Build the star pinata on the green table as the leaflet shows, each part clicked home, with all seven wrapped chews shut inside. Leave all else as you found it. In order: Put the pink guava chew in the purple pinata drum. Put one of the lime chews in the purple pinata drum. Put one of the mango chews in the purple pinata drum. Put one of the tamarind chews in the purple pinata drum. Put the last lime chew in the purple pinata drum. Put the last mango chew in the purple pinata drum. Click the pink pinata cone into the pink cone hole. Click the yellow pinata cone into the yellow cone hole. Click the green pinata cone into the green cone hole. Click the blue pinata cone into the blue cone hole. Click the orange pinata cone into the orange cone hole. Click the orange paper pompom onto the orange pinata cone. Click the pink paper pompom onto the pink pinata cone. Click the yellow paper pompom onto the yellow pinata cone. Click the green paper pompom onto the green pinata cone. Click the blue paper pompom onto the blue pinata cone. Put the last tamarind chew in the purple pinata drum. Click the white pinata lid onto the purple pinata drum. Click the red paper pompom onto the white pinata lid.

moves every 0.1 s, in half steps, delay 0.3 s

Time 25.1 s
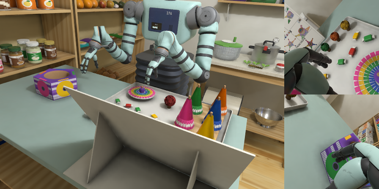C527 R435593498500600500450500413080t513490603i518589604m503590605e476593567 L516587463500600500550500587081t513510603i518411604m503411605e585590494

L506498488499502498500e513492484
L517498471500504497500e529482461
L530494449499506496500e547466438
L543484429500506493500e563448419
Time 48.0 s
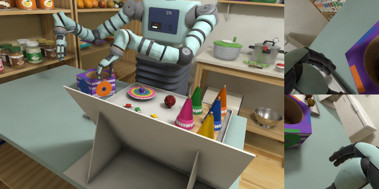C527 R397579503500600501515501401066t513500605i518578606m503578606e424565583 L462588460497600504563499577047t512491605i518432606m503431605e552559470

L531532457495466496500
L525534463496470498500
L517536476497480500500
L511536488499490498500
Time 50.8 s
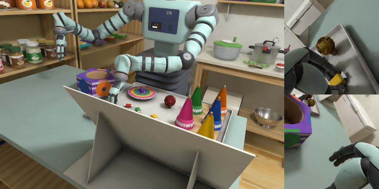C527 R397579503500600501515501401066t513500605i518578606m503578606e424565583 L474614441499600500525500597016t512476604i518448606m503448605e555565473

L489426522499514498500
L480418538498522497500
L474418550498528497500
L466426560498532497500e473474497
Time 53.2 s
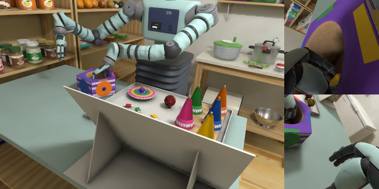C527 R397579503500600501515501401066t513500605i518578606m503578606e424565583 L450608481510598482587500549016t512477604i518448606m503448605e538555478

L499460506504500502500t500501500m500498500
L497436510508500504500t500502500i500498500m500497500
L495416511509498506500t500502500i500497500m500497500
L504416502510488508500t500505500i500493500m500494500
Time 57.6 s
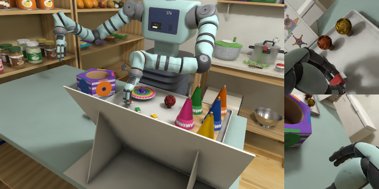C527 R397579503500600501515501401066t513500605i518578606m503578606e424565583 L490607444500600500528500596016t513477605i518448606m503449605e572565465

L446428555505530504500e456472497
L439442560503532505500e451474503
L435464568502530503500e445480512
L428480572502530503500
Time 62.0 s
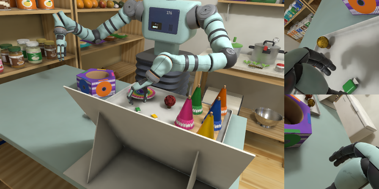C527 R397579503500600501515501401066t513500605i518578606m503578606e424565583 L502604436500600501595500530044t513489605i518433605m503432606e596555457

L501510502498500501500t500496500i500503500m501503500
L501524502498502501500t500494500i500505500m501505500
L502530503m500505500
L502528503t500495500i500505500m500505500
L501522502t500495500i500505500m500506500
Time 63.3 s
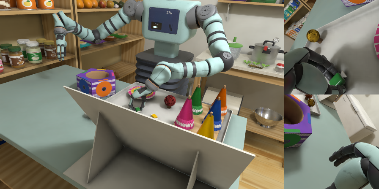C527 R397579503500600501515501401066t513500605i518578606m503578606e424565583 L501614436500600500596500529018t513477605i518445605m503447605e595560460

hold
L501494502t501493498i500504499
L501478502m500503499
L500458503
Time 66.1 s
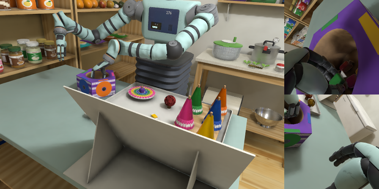C527 R397579503500600501515501401066t513500605i518578606m503578606e424565583 L449604480507598481594500534016t513476605i518447605m503447605e540554476

L503496500t500495499i500503499m500502499
L503492500t500498500i500501500m500501500
L501476504503500500500t500501500i500499500m500499500
L499458508506500501500t500501500i500498500m500498500
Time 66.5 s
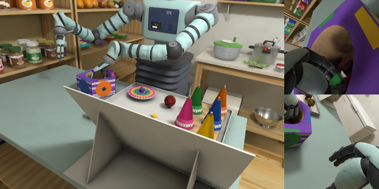C527 R397579503500600501515501401066t513500605i518578606m503578606e424565583 L450605480507598480594501534016t513476605i518447605m503447605e540555476

L498436511510500503500t500502500i500498500m500498500
L502418510513500505500t500502500i500497500m500497500e500470478
L528428488511496505500t500505500i500494500m500494500
L556450461510494503500t500510500i500489500m500489500
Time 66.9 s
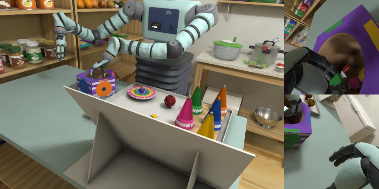C527 R397579503500600501515501401066t513500605i518578606m503578606e424565583 L449599481506598483594500534020t513477605i518445605m503446605e540554475

L574476441507494503500t500509500m500490500
L584494432504494502500
L588502431503494500500
L588506431503496500500
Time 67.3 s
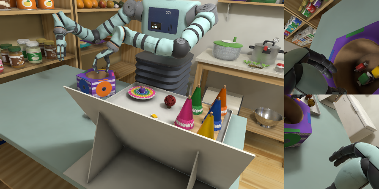C527 R397579503500600501515501401066t513500605i518578606m503578606e424565583 L456586477503600491593501536035t513484605i518436605m503437605e546550468

L587506429503496500500
L587506429502496499500
L587506432502494499500
L587508432504494499500
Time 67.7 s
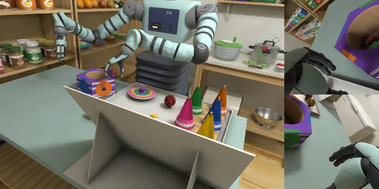C527 R397579503500600501515501401066t513500605i518578606m503578606e424565583 L475587461501600493592501540043t512488605i518433605m503433605e565552459

L586514430504496499500
L584516431503494500500
L583522434503494500500
L582528435503494500500
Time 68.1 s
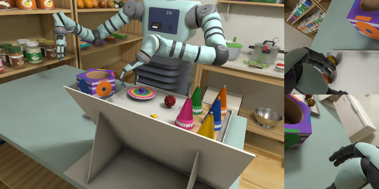C527 R397579503500600501515501401066t513500605i518578606m503578606e424565583 L493589446501600496590501543043t512488605i518433605m503433605e585552455

L578532438504494502500
L569536445502494503500
L547538462501496502500
L526538482
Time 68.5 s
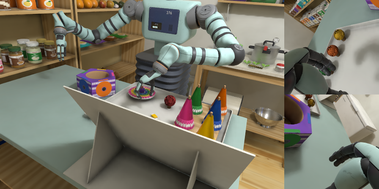C527 R397579503500600501515501401066t513500605i518578606m503578606e424565583 L511595431501600498588500547043t512488605i518433605m503433605e602550456

L513524494
L503506500
L500498503500498500500
hold
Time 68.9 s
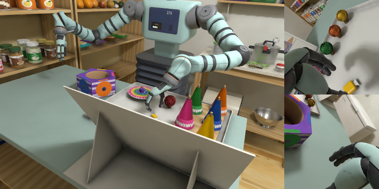C527 R397579503500600501515501401066t513500605i518578606m503578606e424565583 L520603424500600500587500549043t512488605i518433605m503433605e610552458

hold
hold
hold
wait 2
L501498502
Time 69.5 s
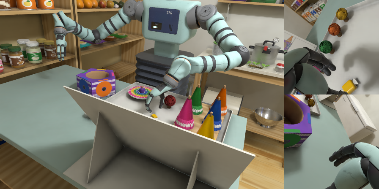C527 R397579503500600501515501401066t513500605i518578606m503578606e424565583 L520604424500600500587500550043t512488605i518433605m503433605e610552459

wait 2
L501508502t500496500i500503500m500503500
L501518502t500494500i500505500m500505500
L503524500t500494500i500505500m500505500
L503526500t500495500i500505500m500505500
L500522500t500495500i500505500m500505500
L501520502t500495500i500505500m500505500
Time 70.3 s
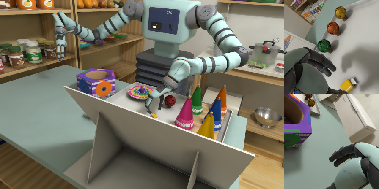C527 R397579503500600501515501401066t513500605i518578606m503578606e424565583 L519606424500600500587500549038t513486605i518435605m503435605e609553459

L501516502t500495500i500505500m500505500
L503510500t500495500i500505500m500505500
L503504500t500495500i500505500m500505500
Lt500494500i500505500m500505500
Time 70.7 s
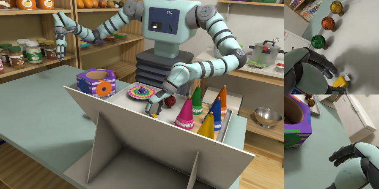C527 R397579503500600501515501401066t513500605i518578606m503578606e424565583 L519612424500600500587500549025t513480605i518442605m503442605e608556460

Lt500497499i500501500m500501500
Lt501492498i500503499m500501499
Lt501491497i500504498m500502498
Lt501490497i500506498m500504498
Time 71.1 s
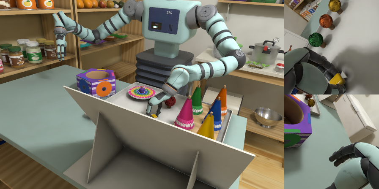C527 R397579503500600501515501401066t513500605i518578606m503578606e424565583 L520613424500600500587500549017t513476606i518446606m503447606e608557461

L501496502
L500478503t500491498
L498456504
L488442514500502500500
L472434527
L457434540503504500500
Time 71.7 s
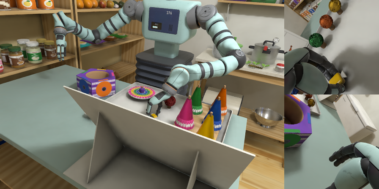C527 R397579503500600501515501401066t513500605i518578606m503578606e424565583 L519612424500600500587500549016t513475605i518446605m503446605e608556460

L444436549504504502500
L437440554504504502500
L435444558503506500500
L434452559503506500500
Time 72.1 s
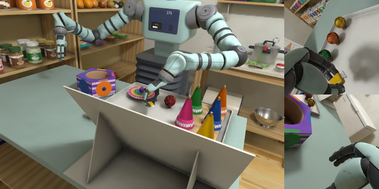C527 R397579503500600501515501401066t513500605i518578606m503578606e424565583 L513599429500600500588500548016t513475605i518447605m503446605e606552457

L430462561504506502500
L427472563504504502500
L428482565503504500500
L428490565501504502500
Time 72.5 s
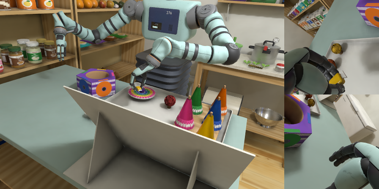C527 R397579503500600501515501401066t513500605i518578606m503578606e424565583 L499588441499600502589500545016t513475605i518447605m503446605e594549454

L427494566502504503500
L425498564502504503500
L427500566502504503500
L427500566502506503500
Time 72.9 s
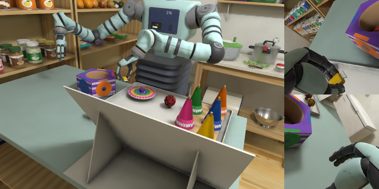C527 R397579503500600501515501401066t513500605i518578606m503578606e424565583 L482584455499600505591499542016t513475605i518447605m503446605e578549454

L428502565504506502500
L428504565504506502500
L430512564503506505500
L441532559506504505500
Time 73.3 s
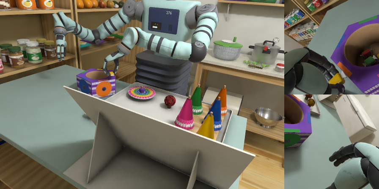C527 R397579503500600501515501401066t513500605i518578606m503578606e424565583 L465584470498600507592500538016t513475605i518447605m503447605e560550460

L455552551509502506500
L473564538509502506500
L488564525509502506500
L499552516509500506500
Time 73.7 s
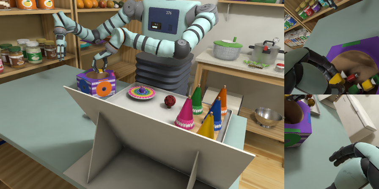C527 R397579503500600501515501401066t513500605i518578606m503578606e424565583 L450589484497599511594499535016t513475605i518447605m503447605e545552469

L501538509508500504500
L502520506
L502504503
hold
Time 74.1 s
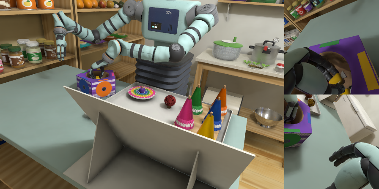C527 R397579503500600501515501401066t513500605i518578606m503578606e424565583 L445602490494598518594500534016t513475605i518447605m503447605e543558476

hold
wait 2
L504496499
hold
hold
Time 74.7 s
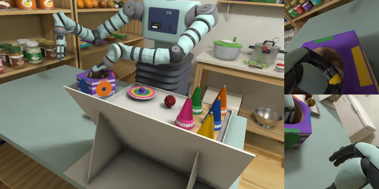C527 R397579503500600501515501401066t513500605i518578606m503578606e424565583 L445605491493598520594500534016t513475605i518447605m503447605e543560477

hold
Lt501495499i499503500m500502500
L504492499t501500500i500501500m500501500
L507478495497498500500t500501500i500499500m500499500
L508460490493498497500t500502500i500498500m500498500
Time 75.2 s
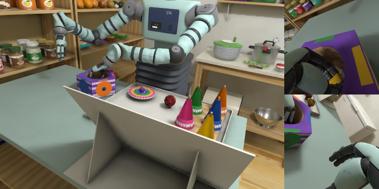C527 R397579503500600501515501401066t513500605i518578606m503578606e424565583 L445605491493598520594500534016t513475605i518447605m503446605e544560477

L510438483490500497500t500502500i500497500m500497500
R504496499500502500500 L517422476488500496500t500502500i500497500m500497500e499458467
R509498496500510500500 L537426462485496493500t500508500i500492500m500492500
R518500490498520501500 L557438448486490490500t500512500i500488500m500487500
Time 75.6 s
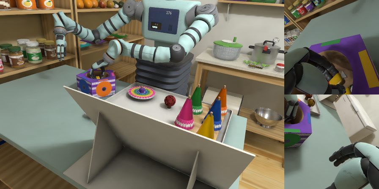C527 R397579503500600501515501401066t513500605i518578606m503578606e424565583 L446599489494598516594500534020t513477605i518445606m503445605e544558475

R524502486498528501500 L574456441488486489500t500516500i500484500m500484500
R526502482500532500500 L584474439486484488500t500516499i500484499m501484499
R526502482500534500500 L586482438488484489500i500490499m501490499
R526502482500536500500e515518487 L585482436489484488500m500495500
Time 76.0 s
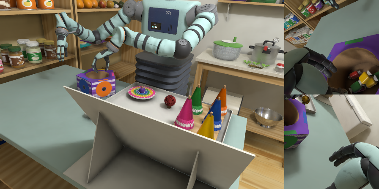C527 R399580501500600500504500400066t513500605i518578606m503578606e425566583 L455585479498600506592499539039t513486605i518435606m503434606e547550467

R528504480500536500500e519520482 L585482436488482486500m500499500
R528504480500536500500 L586484438488482486500
R529504479500536500500 L586484438489484488500
R529502479498536501500 L586484438488484489500
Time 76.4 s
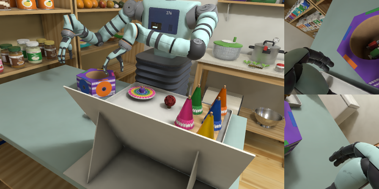C527 R405581497500600501477501403066t513500605i518578606m503578606e428569582 L473581465506600497586496550065t513499604i518422605m503422605e560547458

R528502480498536501500 L586482438488482489500
R528504480500536500500 L585482436489482488500
R528504480500536500500 L585484436488482486500
R528504480501536502500 L586484438486482488500
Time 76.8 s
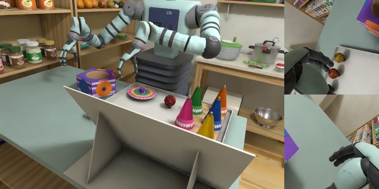C527 R410582492500600500451500413066t513500605i518578606m503578606e431573578 L492578451514598489579495561065t513500604i518422605m503422605e574543452

R528504480501536502500 L586484438488484489500
R528502481500536500500 L585482436489484488500
R529504482500534500500 L585482436489482488500
R528504480500536500500 L583482437488482489500
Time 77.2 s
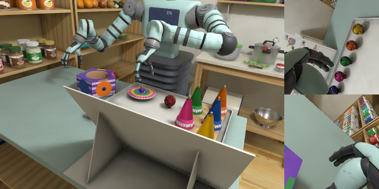C527 R416584488500600500429501430066t513500605i518578606m503578606e436576570 L510574436524595482570496572065t513500604i518422605m503422605e588538449

R528504480500536500500 L584482439488484489500
R526504482501534502500 L582486440488484489500
R523502484501530502500 L576496444488484489500
R519504489500526500500 L568510450489486491500
